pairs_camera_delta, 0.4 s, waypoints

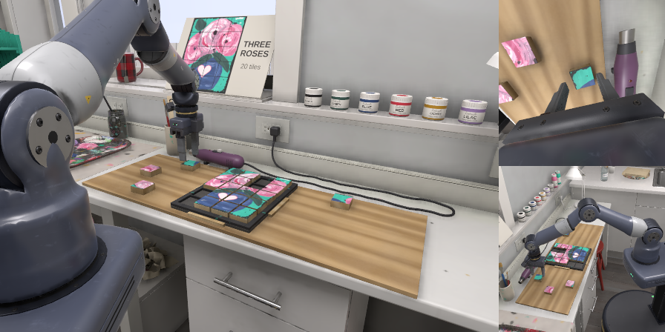R -188 -38 1012, -1 93 36, 43 -32 84, 56. Base. Camera 381, 1 -94 -35

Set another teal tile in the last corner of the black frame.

position x=+0 y=+24 z=+11 rotation rx=-0.1 ry=-0.5 rz=-0.2
